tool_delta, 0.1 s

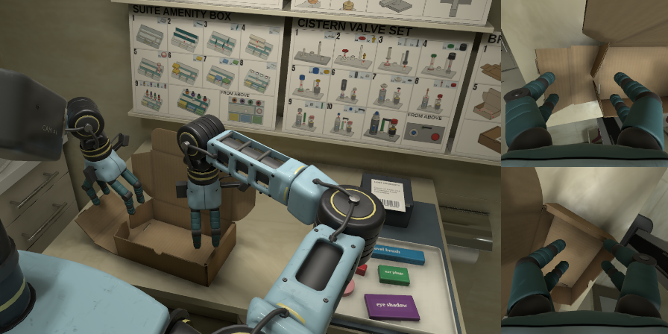R -80 590 661, 0 100 0, 13 0 -99, 52, tips 19 -34 131, 19 34 131, -19 34 131, -19 -33 131. L -290 595 766, 12 99 11, 91 -7 -40, 82, tips 19 49 131, 19 -49 131, -19 -49 131, -19 49 131. Base. Camera 690, 1 55 84, 100 -2 0

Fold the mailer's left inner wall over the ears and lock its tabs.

R490489500500500529501t500500500i500501500m500500500r500499500 L498486499497501499501t500500500i500499500m500499500r500501500 B500500500
